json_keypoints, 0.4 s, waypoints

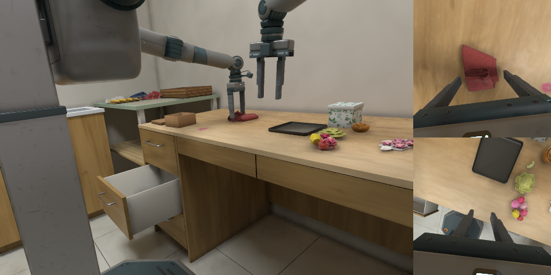R 527 -181 893, 1 9 -100, 17 -98 -8, 50. L 808 221 767, 0 0 -100, -95 -31 0, 127. Base. Camera -164 -670 962, 62 75 -23, 75 -65 -9
{"right": {"points": [526.2, -191.7, 1012.3, 521.1, -146.9, 895.7, 532.8, -216.0, 889.8]}, "left": {"points": [808.3, 221.2, 886.8, 738.3, 198.3, 767.0, 878.0, 244.0, 766.7]}, "base": [0.0, 0.0, 0.000]}

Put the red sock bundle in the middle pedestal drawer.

{"right": {"points": [526.1, -191.8, 1012.4, 521.0, -147.0, 895.7, 532.7, -216.1, 889.9]}, "left": {"points": [808.8, 220.8, 863.3, 739.1, 197.9, 743.3, 878.8, 243.7, 743.4]}}
